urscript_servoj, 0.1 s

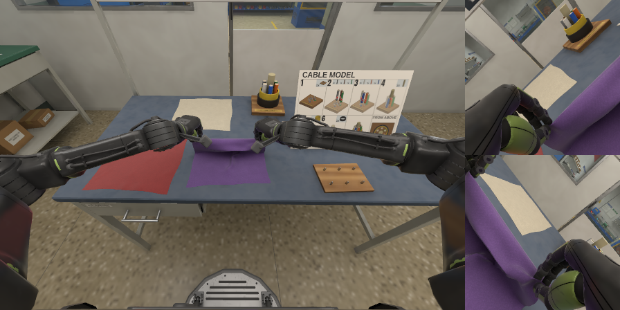R joints 84 43 -94 110 35 -54 60, 559 -104 887, 29 1 -96, 88 40 26, 0, tips 16 42 122, 21 56 124, 4 56 124, -12 52 122, -28 54 110. L joints 73 45 -80 114 28 -65 64, 558 130 902, 32 -1 -95, -93 21 -31, 0, tips 16 -46 121, 22 -57 126, 4 -55 124, -13 -52 122, -28 -54 109. Torso joints 355. Base. Head 0 48. Camera 102 0 1322, 67 0 -74, 0 -100 0
servoj([1.4615, 0.7516, -1.6453, 1.9130, 0.6077, -0.9434, 1.0491]) # right
rq_move(255) # right
set_thumb([0.016, 0.042, 0.122]) # right
set_index([0.021, 0.056, 0.124]) # right
set_middle([0.004, 0.056, 0.124]) # right
set_ring([-0.012, 0.052, 0.122]) # right
set_little([-0.028, 0.054, 0.110]) # right
servoj([1.2706, 0.7891, -1.3917, 1.9818, 0.4952, -1.1431, 1.1167]) # left
rq_move(255) # left
set_thumb([0.016, -0.046, 0.121]) # left
set_index([0.022, -0.057, 0.126]) # left
set_middle([0.004, -0.055, 0.124]) # left
set_ring([-0.013, -0.052, 0.122]) # left
set_little([-0.028, -0.054, 0.109]) # left
set_torso([0.355])
set_base([0.000, 0.000, 0.0000])
set_head([0.0011, 0.8370])

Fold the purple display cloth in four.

servoj([1.4187, 0.7832, -1.6382, 2.0072, 0.4706, -0.9853, 1.1221]) # right
set_thumb([0.017, 0.057, 0.116]) # right
set_index([0.020, 0.046, 0.121]) # right
set_middle([0.004, 0.052, 0.123]) # right
servoj([1.2242, 0.8258, -1.4012, 2.0873, 0.3646, -1.1740, 1.1907]) # left
set_thumb([0.017, -0.060, 0.115]) # left
set_index([0.020, -0.045, 0.121]) # left
set_middle([0.005, -0.052, 0.123]) # left
set_base([0.000, 0.000, 0.0001])
